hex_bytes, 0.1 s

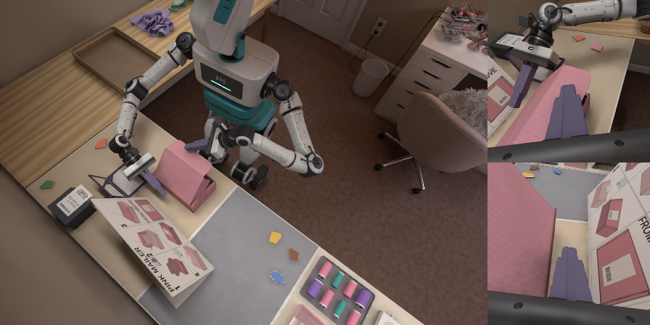R -275 1054 420, 64 50 -58, -67 0 -74, 0. L -167 924 564, -83 55 12, 14 0 99, 0. Base. Camera 1132, 5 88 48, 100 -6 0

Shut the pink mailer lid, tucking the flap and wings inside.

7EE7F180D800800800FFF7D680881D800800800FFA800800800
